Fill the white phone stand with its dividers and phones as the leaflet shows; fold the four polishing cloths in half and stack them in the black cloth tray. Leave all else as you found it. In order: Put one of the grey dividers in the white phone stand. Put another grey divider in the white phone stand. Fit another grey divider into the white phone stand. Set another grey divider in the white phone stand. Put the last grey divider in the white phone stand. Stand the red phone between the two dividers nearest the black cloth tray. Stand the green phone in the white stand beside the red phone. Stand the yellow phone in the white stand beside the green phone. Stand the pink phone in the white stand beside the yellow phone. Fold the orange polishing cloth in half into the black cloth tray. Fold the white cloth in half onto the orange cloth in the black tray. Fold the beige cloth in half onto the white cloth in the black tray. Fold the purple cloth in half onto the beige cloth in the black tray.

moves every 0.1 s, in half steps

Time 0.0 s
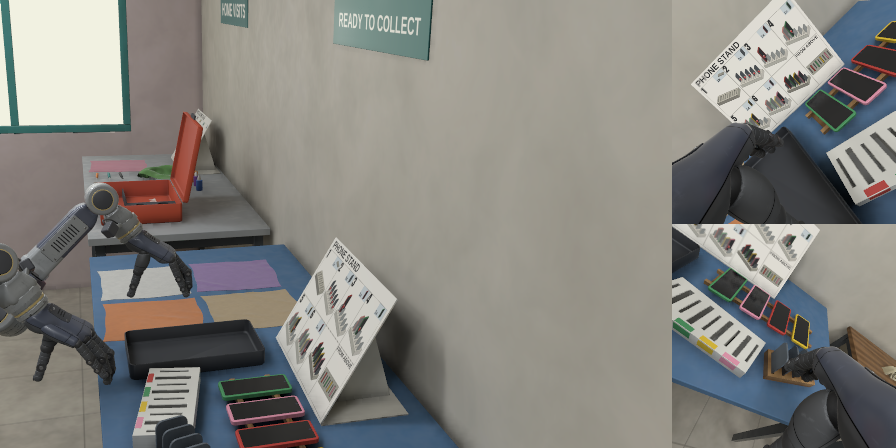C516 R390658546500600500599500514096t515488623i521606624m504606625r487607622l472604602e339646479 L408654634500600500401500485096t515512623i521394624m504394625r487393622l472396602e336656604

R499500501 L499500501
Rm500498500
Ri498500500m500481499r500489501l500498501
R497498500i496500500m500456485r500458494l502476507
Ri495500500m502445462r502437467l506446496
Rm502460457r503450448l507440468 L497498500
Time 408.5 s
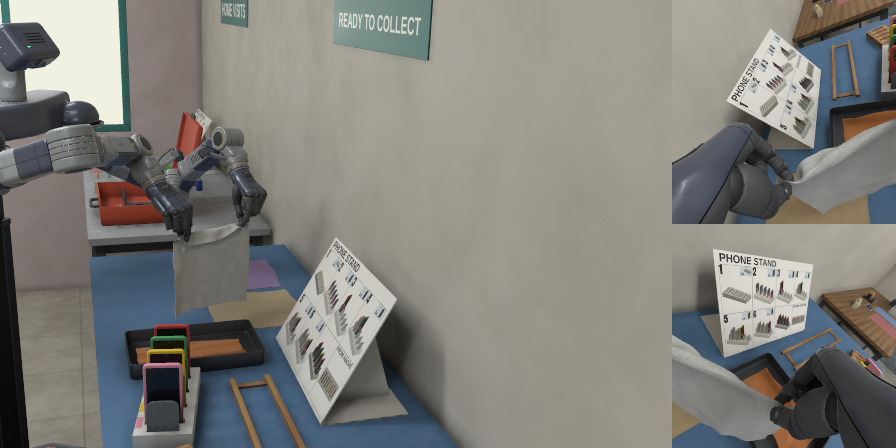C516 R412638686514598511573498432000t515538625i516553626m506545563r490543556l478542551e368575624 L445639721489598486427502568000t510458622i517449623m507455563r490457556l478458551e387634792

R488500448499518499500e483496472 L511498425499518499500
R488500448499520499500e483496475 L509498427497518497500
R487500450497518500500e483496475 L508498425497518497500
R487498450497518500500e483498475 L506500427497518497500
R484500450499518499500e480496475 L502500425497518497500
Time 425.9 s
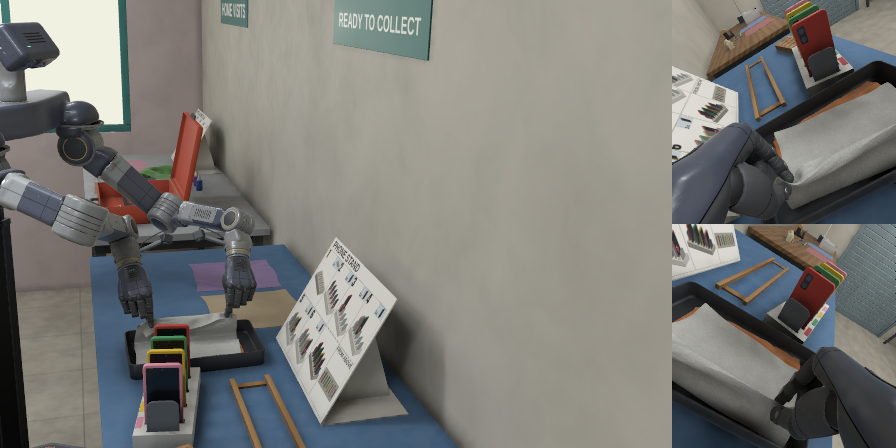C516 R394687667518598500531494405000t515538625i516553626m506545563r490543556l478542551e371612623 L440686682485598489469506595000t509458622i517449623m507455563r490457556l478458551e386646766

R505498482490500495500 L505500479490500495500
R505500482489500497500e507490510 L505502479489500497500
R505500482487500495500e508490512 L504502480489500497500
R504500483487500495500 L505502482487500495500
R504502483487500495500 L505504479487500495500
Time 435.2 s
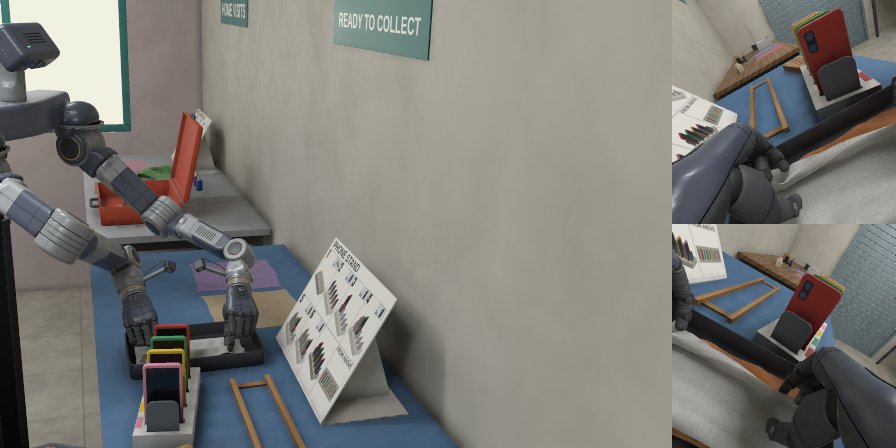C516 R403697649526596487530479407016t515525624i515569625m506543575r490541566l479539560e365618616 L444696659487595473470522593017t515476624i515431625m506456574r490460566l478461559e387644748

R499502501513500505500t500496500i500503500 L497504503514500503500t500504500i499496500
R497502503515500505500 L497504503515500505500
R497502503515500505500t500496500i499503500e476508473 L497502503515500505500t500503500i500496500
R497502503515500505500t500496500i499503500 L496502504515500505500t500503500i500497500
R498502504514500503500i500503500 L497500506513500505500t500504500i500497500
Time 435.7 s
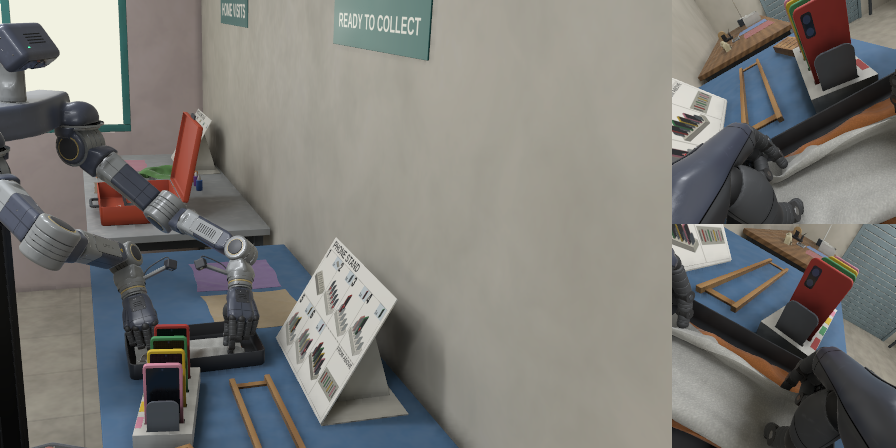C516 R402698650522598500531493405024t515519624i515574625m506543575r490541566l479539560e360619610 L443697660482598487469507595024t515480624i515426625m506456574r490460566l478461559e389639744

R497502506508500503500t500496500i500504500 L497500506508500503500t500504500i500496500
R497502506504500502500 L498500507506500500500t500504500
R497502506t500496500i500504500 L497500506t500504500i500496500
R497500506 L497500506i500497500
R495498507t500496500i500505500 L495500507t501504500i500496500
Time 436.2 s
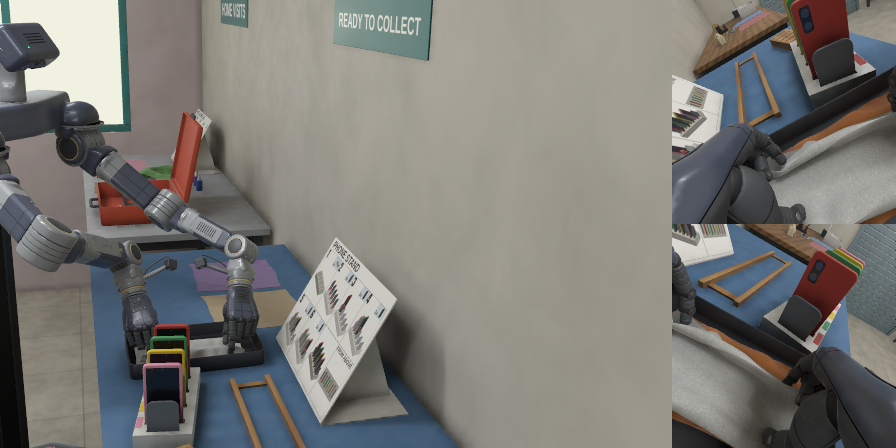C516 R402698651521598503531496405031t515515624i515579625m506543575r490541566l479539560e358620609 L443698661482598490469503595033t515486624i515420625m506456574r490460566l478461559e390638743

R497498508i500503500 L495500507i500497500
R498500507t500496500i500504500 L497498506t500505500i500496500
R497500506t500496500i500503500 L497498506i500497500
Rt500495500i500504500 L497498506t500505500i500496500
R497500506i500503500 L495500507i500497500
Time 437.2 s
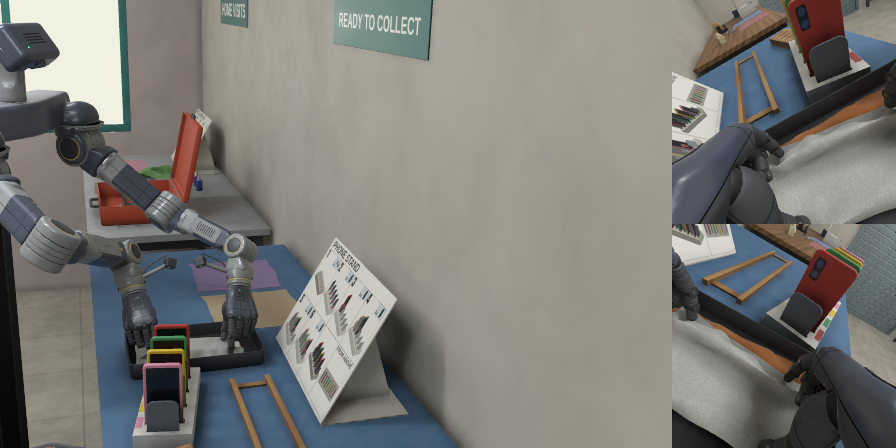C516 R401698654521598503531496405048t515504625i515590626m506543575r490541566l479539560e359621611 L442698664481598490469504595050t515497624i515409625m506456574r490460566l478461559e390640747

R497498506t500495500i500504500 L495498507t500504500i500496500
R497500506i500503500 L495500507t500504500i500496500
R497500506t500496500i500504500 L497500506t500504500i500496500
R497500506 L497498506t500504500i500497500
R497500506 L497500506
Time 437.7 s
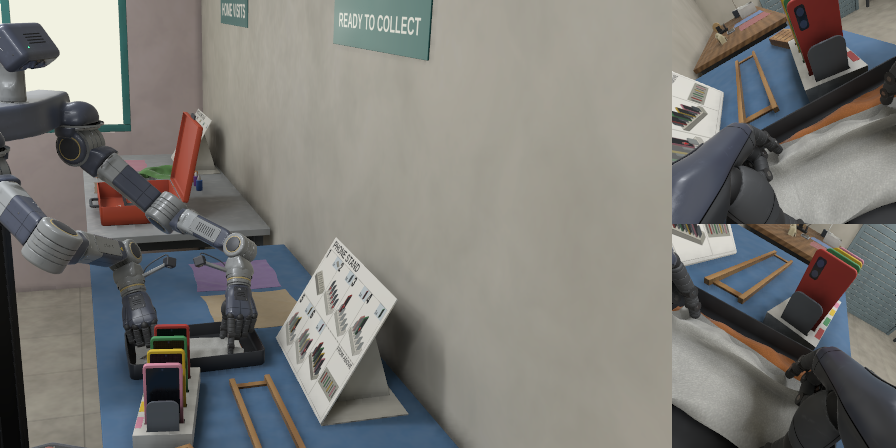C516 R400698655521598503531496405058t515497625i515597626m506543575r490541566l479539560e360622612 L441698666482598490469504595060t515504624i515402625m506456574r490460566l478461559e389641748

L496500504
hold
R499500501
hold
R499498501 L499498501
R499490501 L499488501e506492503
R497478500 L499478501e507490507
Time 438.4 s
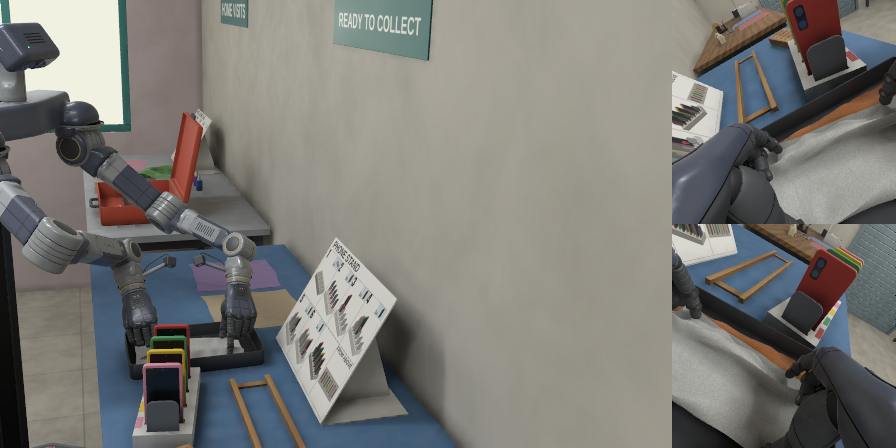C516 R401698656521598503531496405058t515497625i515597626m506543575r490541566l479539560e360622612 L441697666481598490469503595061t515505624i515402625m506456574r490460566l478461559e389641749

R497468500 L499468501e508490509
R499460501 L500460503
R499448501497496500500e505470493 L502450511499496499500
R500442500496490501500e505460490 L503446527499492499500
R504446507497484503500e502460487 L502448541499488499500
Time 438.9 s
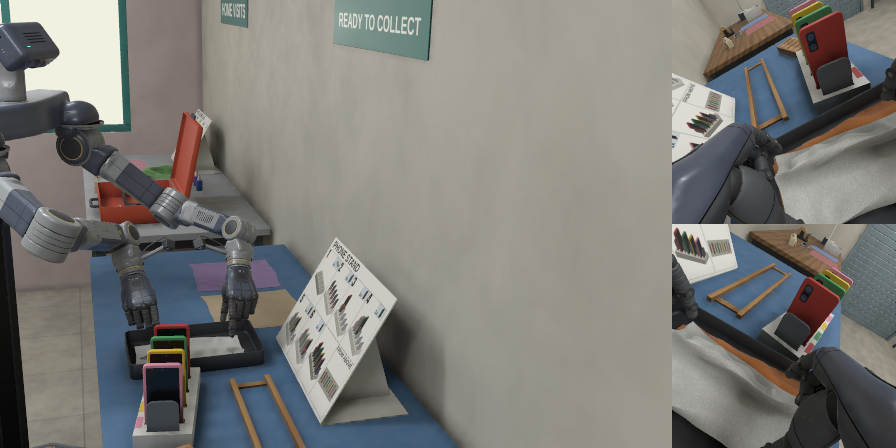C516 R401686655521598502535495406058t515497625i515597626m506543575r490541566l479539560e361614610 L442686668483598489466504594061t515505624i515402625m506456574r490460566l478461559e391640755

R508456515500480503500e503464494 L502454550500482497500
R512474522500474503500t500504501i500496501m500500499l500500499 L496472561501476499500t500495501i500505501
R517488528501468501500t500502500i500497500m500501500l501500500 L490488572501470501500t500497500i500503500
R520494531501466501500m500500499 L487494577501466501500t500497500i500502500
R520496531501468501500t500505501i500496501m500500498r500500498l500501498 L485496576504466502500t500494501i500505501m501500498r500500498l501499498
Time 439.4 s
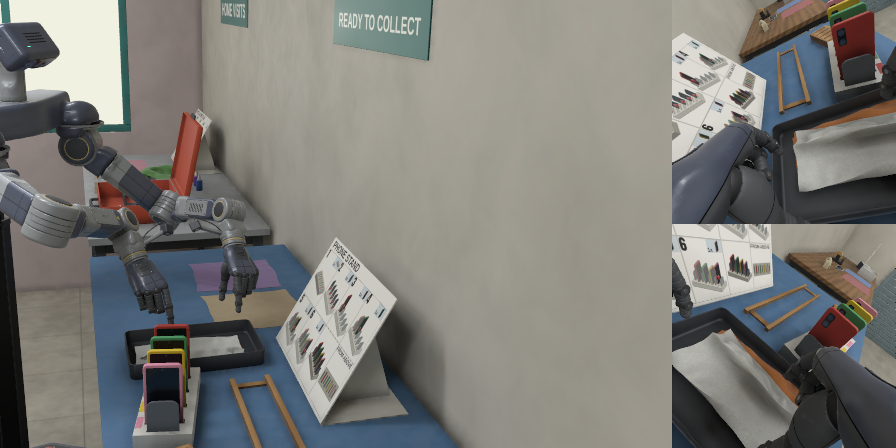C516 R405679661517598508558496418054t515499625i515594626m506544574r490541566l479539560e361607609 L441679686487598486444504583056t515501625i515405626m506456574r490460566l478461559e385647773

R520496531501468501500t500503500i500497500m500499500r500499500l499500500e506478503 L487496574504468502500t500499500i500501500m501500500r500500501l501500500
R520494531501466501500i500498499m500500501l500500501 L487496574503468503500t500497500i500503500r499500500
R518494532501466501500i500501499 L485494576501468501500t500501499i500498499r500500501e457524542
R520494531501468501500t500501499i500498499 L485494576503468500500t500498499i500502499
R520496531501468501500t500502499i500496500 L488496576504468502500t500497499
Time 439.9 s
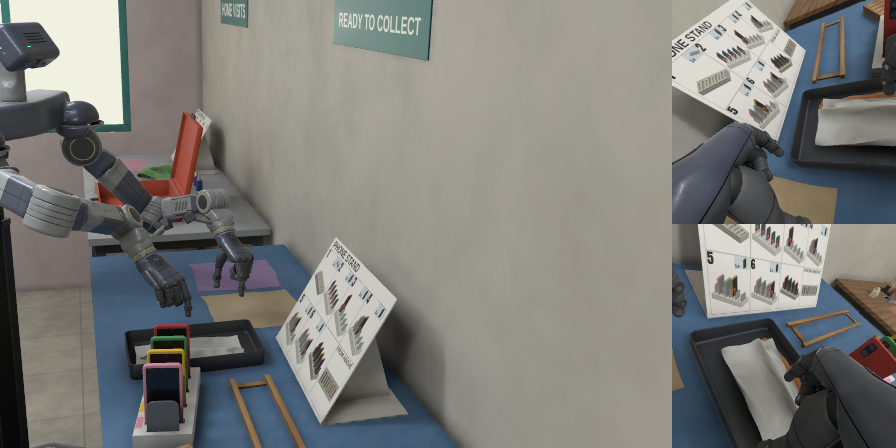C516 R410678670512598513580498440049t515503625i515591625m506544574r490540566l479539560e362603609 L438678707491598484421502561051t515498625i515408626m507456574r490460566l479461559e372655785

R521496532501466501500t500503500i500495500 L488498573504466502500t500496500i500504500
R525502537501466501500t500505500i500496500e507492507 L484502566503466503500t500494500i500506500
R528510540501468501500t500503500e512494513 L479508557501468501500i500505500
R529514541500468500500t500507500i500493500m500500498r500501499l500500498e513498515 L476512554500468500500t500492500i500508500m500500498r500500498l500500498
R532512541501466499500t500504500i500495500m500500501r500501500l500500499e513500518 L474514551500468500500t500496500i500505500m499500501r499500500l500500501
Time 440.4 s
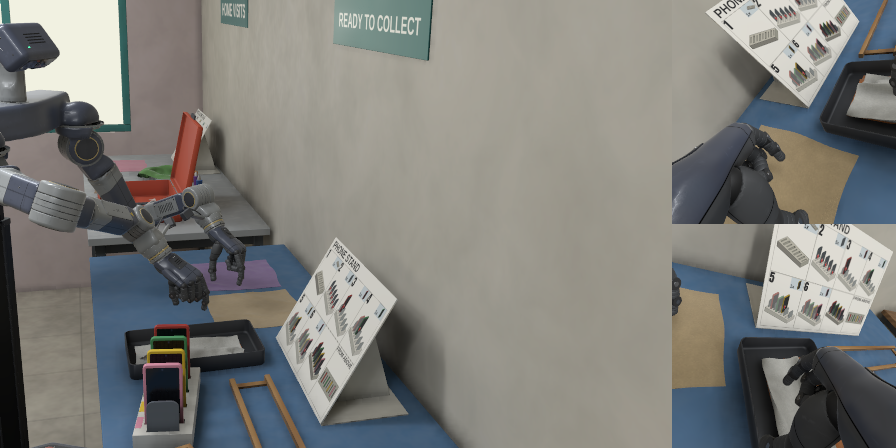C516 R418680681505599516595500468040t515508624i515584625m506544574r490540565l479539560e365601612 L433679724495598483406501533039t515490624i515416625m507456573r490460565l479461559e357663787

R532512541501466499500t500504500m500500501 L475514550501468501500t499500500i500501500r500500501l500500501
R532512541500468500500t500501500i500498500m500500501l500500501 L477514548503466500500t500496500i500505500m500501500r500500501l500499500
R532514541500468500500t500505500i500493500m500500498r500500499l500500499 L475514550503466500500t500498500i500501500m500501500l500499500
R531514542501466499500t501500500i500499500m500500499r500500501l500500501e519498526 L476514551500468500500t500497500i500505500e443522473
R529512541501468499500t500501500i500502500 L476514551500468500500t500501500i500499500m500500501l500501500e445518466
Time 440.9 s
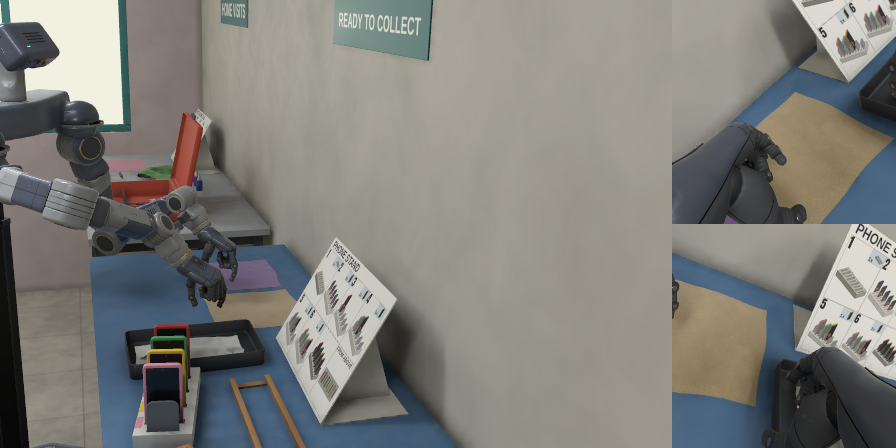C516 R427684692500598517600500500031t515514624i515576625m506544573r491541565l479539559e369601618 L427683738500598482400501502032t515486624i515421625m506457574r490460566l479460559e340670781

R531512540500470500500m500500501 L477514548501468501500t500501500l500501500
R528518534499472499500 L478518539501472501500
R523526528500476497500 L480526529500476500500
R516530521501482499500 L483532520500480500500i500499500
R512530516500484500500 L487534512503484500500
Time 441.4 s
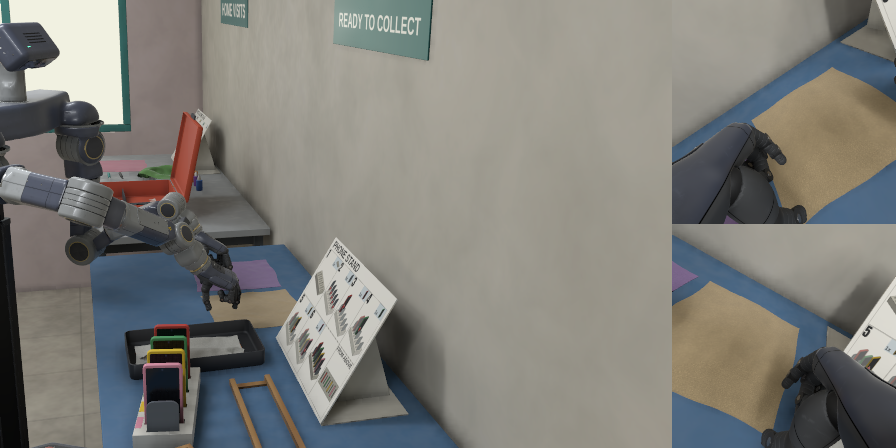C516 R434690701496598517597500524033t515513624i515580625m506544574r490541566l479539560e374603627 L422689748504598482403500476034t515487624i515420625m506457575r490460566l478461559e325674764

R509526510500488500500 L488528508503488500500
R505518509501492499500 L491520505500490500500
R504508504 L496512504
hold
hold
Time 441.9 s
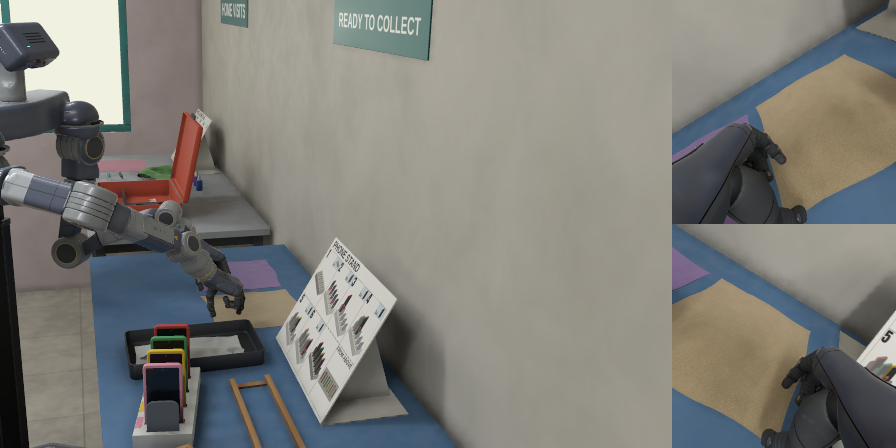C516 R436694703495598517595499531033t515513624i515580625m506544574r490541566l479539560e375606629 L421694750505598483405500469034t515487624i515420625m506457575r490460566l478461559e320673755

hold
R496504501e503498506 L497504500501500499500
R494510500 L496508501500500497500
R494512500500500497500 L494510503500500497500
R494512500 L496512504502500496500
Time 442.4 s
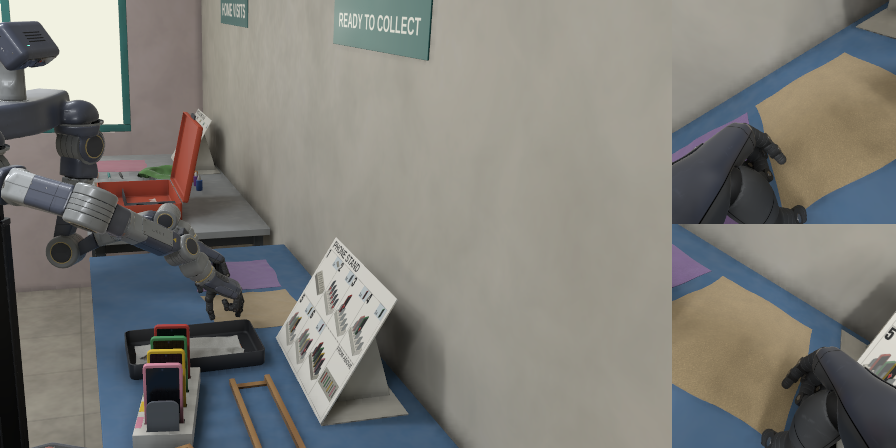C516 R435696703496598517595498531033t515513624i515580625m506544574r490541566l479539560e375607630 L420696750507598484405502469034t515487624i515420625m506457575r490460566l478461559e318672751

R496512501500500497500 L496512504502500496500
R497512503 L496512504502500496500
R499512501501500499500 L497512503
R497512500 L497512500
R499512499 L497512500
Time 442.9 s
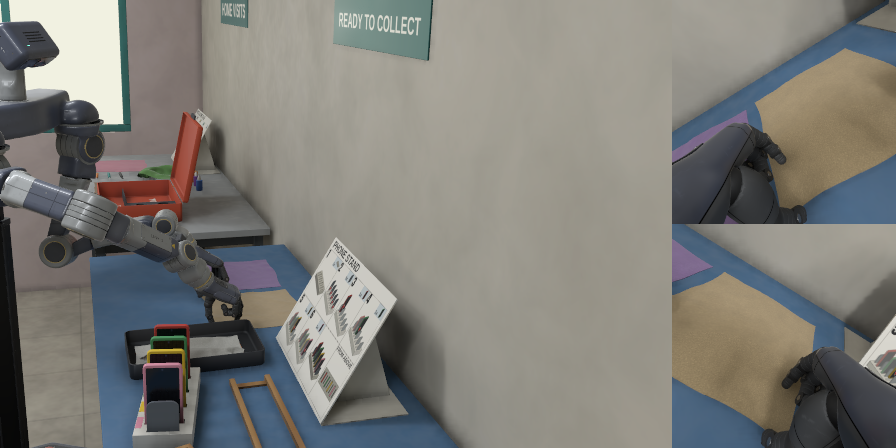C516 R435700703497598518595497531033t515513624i515580625m506544574r490541566l479539560e374610630 L420700751509598485405504469034t515487624i515420625m506457575r490460566l478461559e315670746

R500510500 L497512500
R499508501 L499510501
R497506500 L499508501
R497504500 Lt500499500
hold
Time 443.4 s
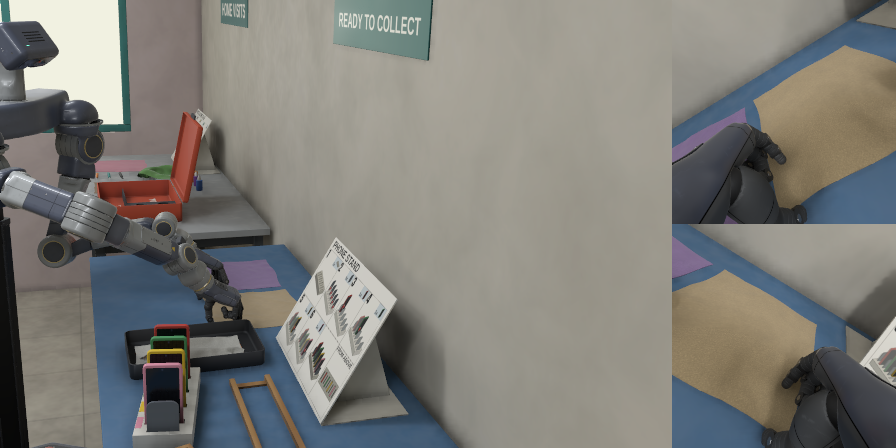C516 R435701703497598518595497531032t515514624i515580625m506544574r490541566l479539560e374612630 L420701751509598485405504469034t515487624i515420625m506457575r490460566l478461559e314670745

hold
R500504500499500501500 L500504500499500501500
Rt500504500i500496500 L500504500500500503500t500496500i500504500
R501502501499500501500t500505500i500495500 L503504500t500495500i500505500
R504502502i500495500 L504502502500500500500i500505500
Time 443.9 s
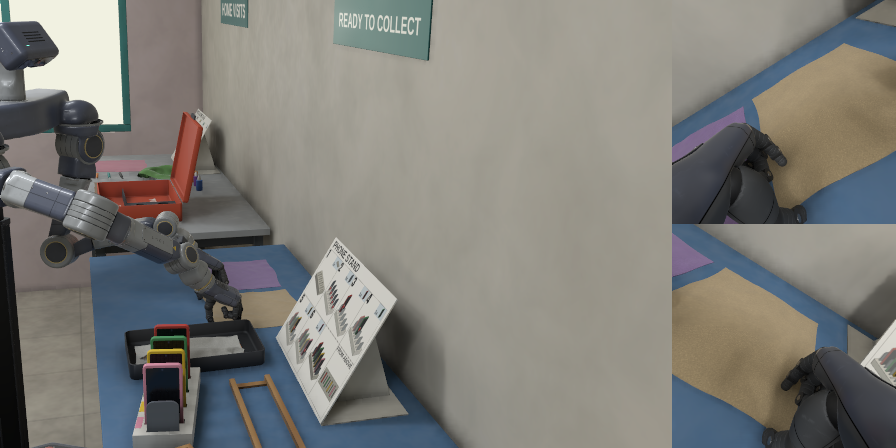C516 R435701704495598517595499531029t515515624i515576625m506544574r490541566l479539560e375611631 L420701751507599484405502469032t515487624i515424625m506457575r490460566l478461559e315671747

R507502502t500505500i500495500 L507502502i500505500
R507502502i500495500 L508504503t500495500i500505500
R507502502t500505500i500495500 L507504505i500505500
R508502503t500506500i500495500e504496507 L506504503i500505500
R508502503i500495500e505496509 L507504502i500505500e506506503
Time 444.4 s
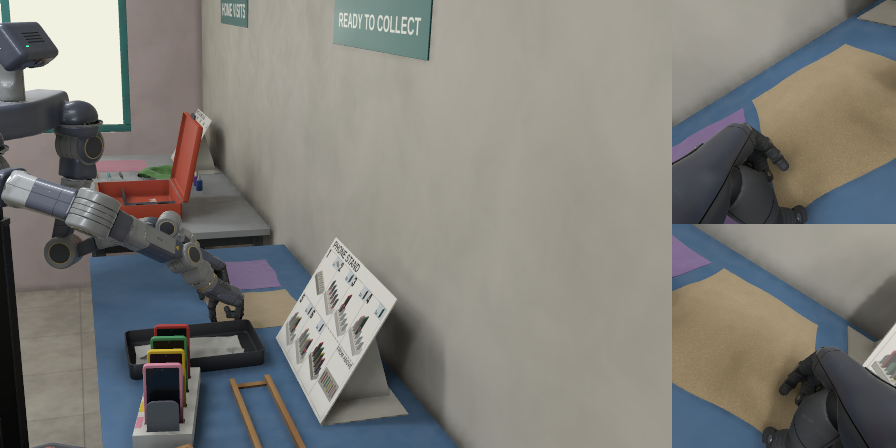C516 R437701704495598517595499531025t515516625i515569625m506544574r490541566l479539560e375610633 L421701751507598484405502469029t515487625i515431626m506457575r490460566l478461559e317672750

R507502502t500506500i500495500 L508504503i500505500e506502503
R507504502t500507500i500495500 L510504505i500505500e504500504
R506504503t500507500i500495500 L508504503t500498500i500505500
R506504503t500508499i500495500 Li500505500
R507504502t500510499i500495500 L506504503i500506500
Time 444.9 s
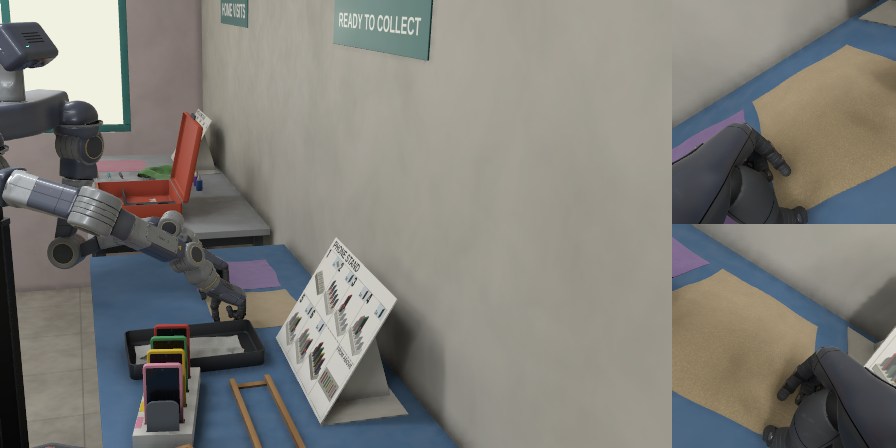C516 R438701705495599517595499531018t515519625i515561626m506544574r490541566l479539560e376610634 L423701751507598484405502469026t515488625i516438626m506457575r490460566l478461559e319672752

Ri501494500 L507504502i501506500
R504504502t500508499i501494500 Li501506500
Rt500508500i501494500 L504504502t500497500i501506500
R504504502i500494500 Li500506500
Rt500509499i500494499 Li501506499
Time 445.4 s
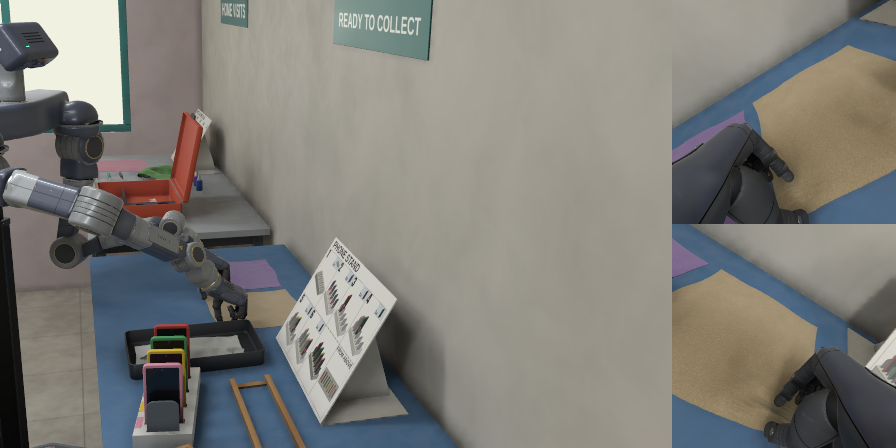C516 R439701705495598517595499531012t515521626i516553626m506544574r490541566l479539560e376610635 L424701752507598484405502469024t515491625i516446626m506457575r490460566l478461559e320673754

R503504500t501512499i501494499 Li501507498
Ri501495499 Lt500492500m500500499
Rt500510499 Lt500484499i501508497m500500497r500500498l501499498
Rt500510499 Lt501478497i502511495r500500497
Rt500509499 Lt501478497i502511495m500500497r500500497l501500497
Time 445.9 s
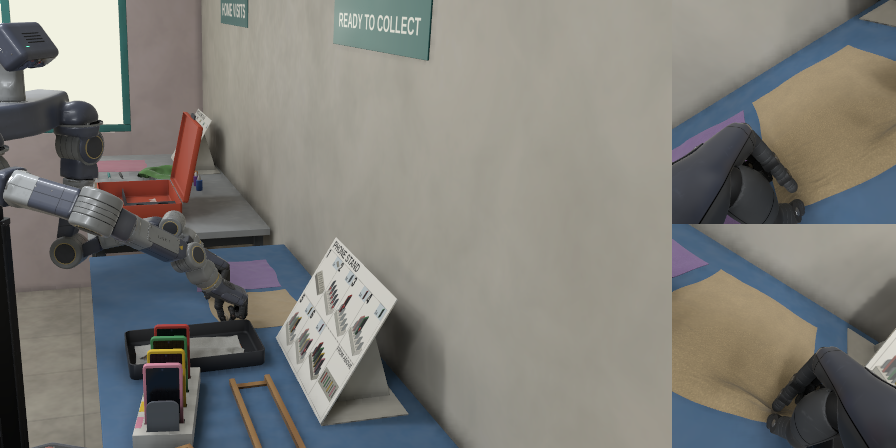C516 R439701705495598517595499531000t515530626i518547624m506544574r490541566l479539560e376610635 L424702752507598484405502469002t516477623i519462620m506457572r490460564l479460558e320673754

Rt500510499 Lt501484497m500500497r500500497l500500498
Rt500510499 L501502501m500500497r500500497l500500498
Rt500510499 Lt501490498m500500497r500500497l500500498
Rt500511499 Lm500500497r500500497l501499498
Rt500512498 Lt499496501i498490504m500500506r500500506l500501505
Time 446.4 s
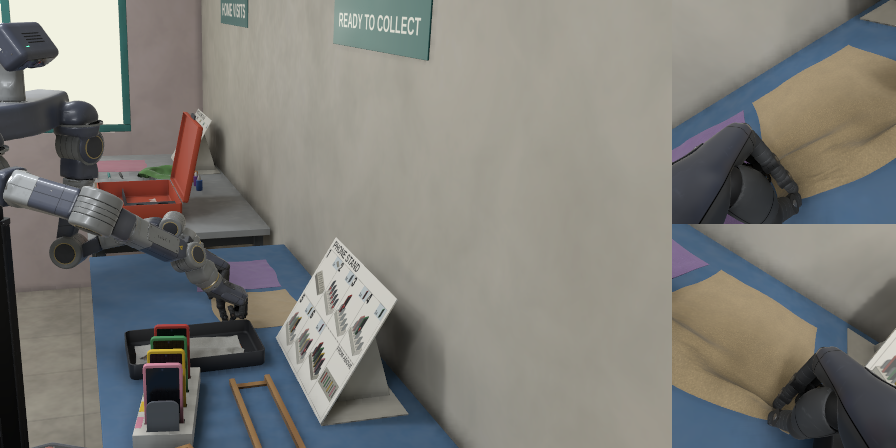C516 R439701705495598517595499531000t515534627i517549625m506544574r490541566l479539560e376610635 L424702752507598484405502469000t516473623i519463620m506457567r490460560l479460554e320673753

Rt500511497r500500499l500500499 Lt499493501l500501505
Rt501516495i501492497m500500498r500500498l500500498 L500500500t499494501i497480505r500500503l500500502
Rt501522493i502487495m500500497r500500497l501500497 L497496500t499503500i497475503r500499501l500500501
Rt501523492i502486494m500500497r499500497 L494490500500500497500t499515500i497467502l500500501
Rm500500497r499500497l501501497 L492484497502498493500i499477499
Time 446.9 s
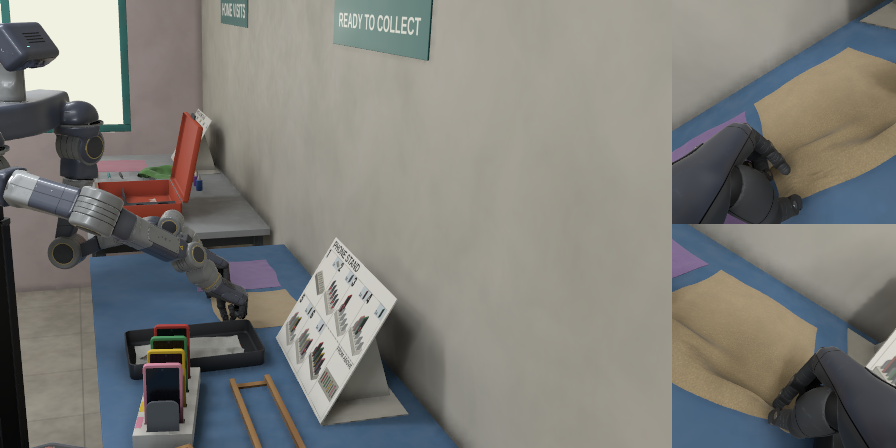C516 R439701705495598517595499531000t515535626i518549625m506544571r490541563l479539557e376610635 L423700752509598484405504469021t514479625i515430626m506457574r491459566l479461559e319672752

Rt501524492i502486494m500500497r500500497 L492480497503498489500t500510500
Rm500500497r500500497l500500498 L496482498506500483500
Rm500500497r500500497l500500498 L503486500507502480500
Rm500500497l500500498 L503492503507502478500i500499500
Rm500500497r500501497l500501498 L501496501507500478500
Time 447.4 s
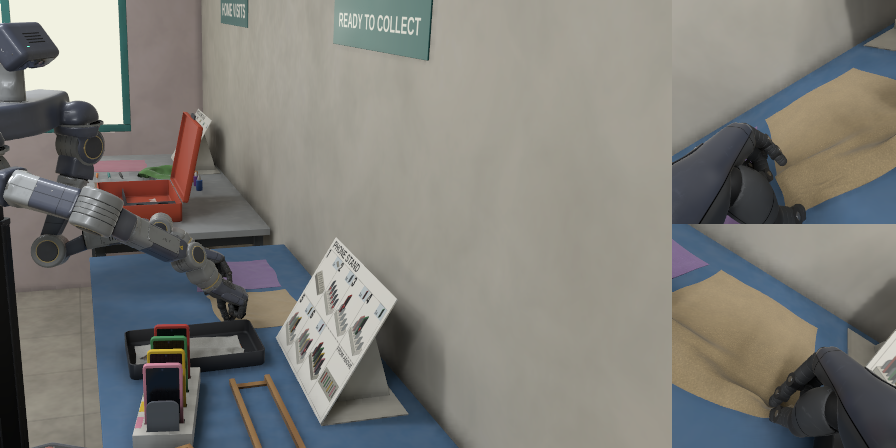C516 R439701705495598517595499531000t515538626i523549625m506544566r490540559l479540553e376610635 L424696752526596490407522470031t514485625i515422625m506457574r490459566l479461560e311669741

Rm500500497l500501498 L499498499507500480500
Rr500501498 L497500500505500485500
Rm500501498r500501499l500501499 L499504501503500486500
Rr500501499l500501499 L500506500502500490500
L499506499
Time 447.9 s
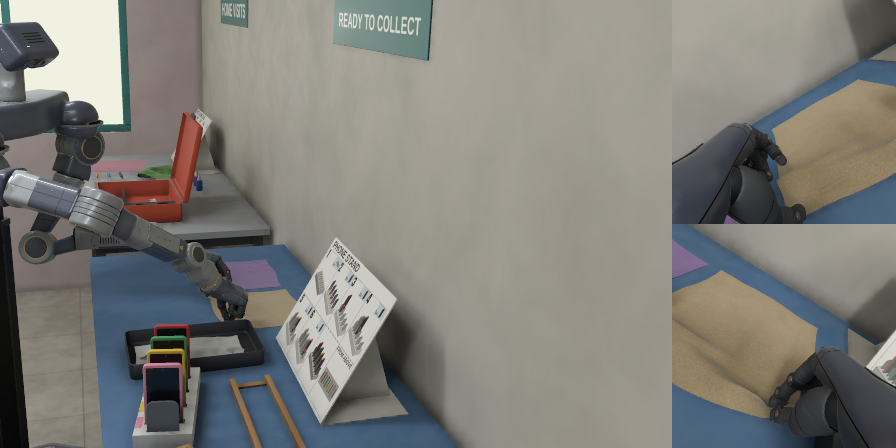C516 R439701705496598517595499531000t515538626i523549625m506545563r490542556l478542551e376610635 L424697752537592493410534471031t514485625i515422625m506457574r490459566l479461560e305665736

Rr499501499 L499506499
L500508500
L499506501
L499506501
L500506500
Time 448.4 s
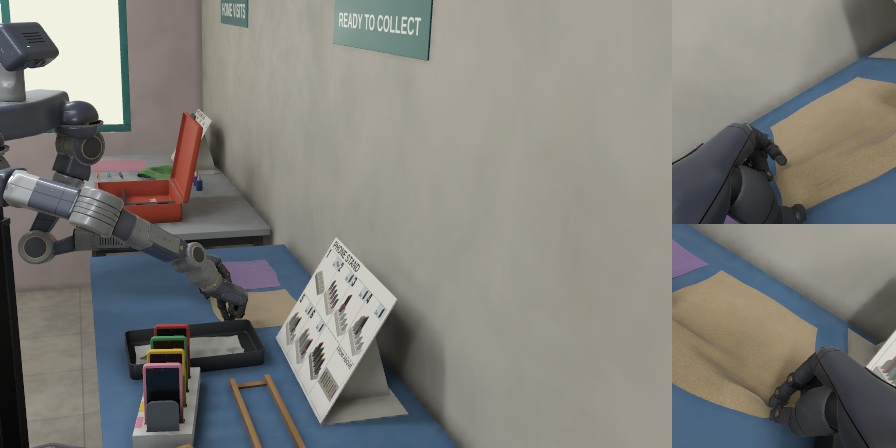C516 R439701705496598517595499531000t515538626i523549625m506545563r489543556l478542551e376610635 L424698752537593493410534471031t514485625i515422625m506457574r490459566l479461560e304665736

L500504500
L500504500500500506500
L503506500497500514500t501499500
L507508502493500520500e533518516
L506508503492500521500
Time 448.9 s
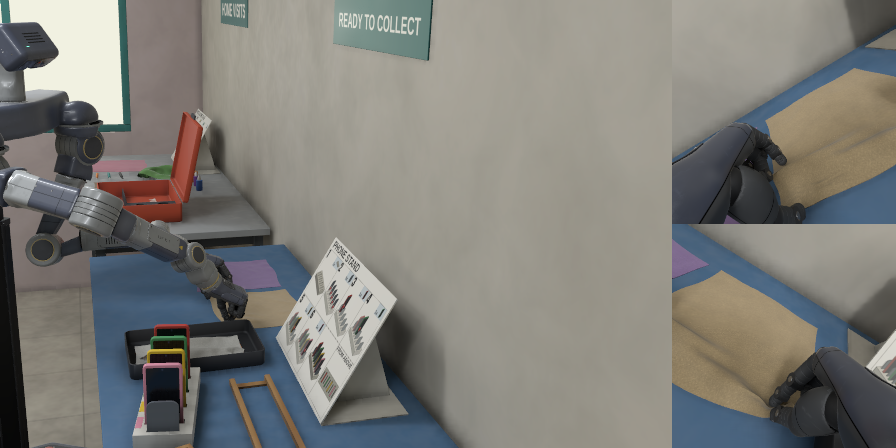C516 R439701705496598517595499531000t514538626i523549625m506545563r489543556l478542551e376610635 L424700752527596490407523470031t515485625i515422625m506457574r490459566l479461560e309667738

L504508502492500521500
L506508500493500522500
L506508500493500520500t501501500
L503506500495500515500
L500506500495500513500t501502500
